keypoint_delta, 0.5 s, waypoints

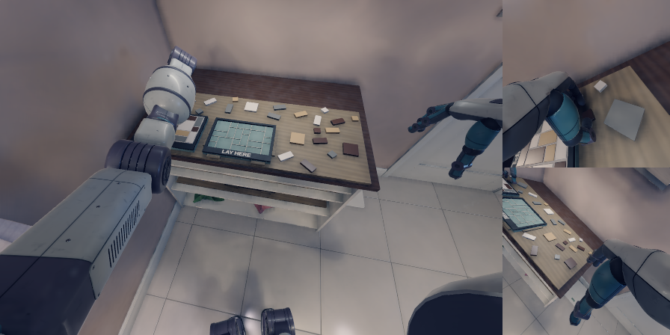R 452 370 303, 0 100 0, -16 0 99, 119, tips 21 -14 152, 30 130 154, 6 130 155. L -362 595 713, 0 100 0, 100 0 1, 20, tips 25 -30 134, 25 -86 135, 8 -54 93. Base. Camera 615, 0 83 55, 100 0 0

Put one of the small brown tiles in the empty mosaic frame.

R500500501 L500501500504499501495499500t501501501i500499500m500500501
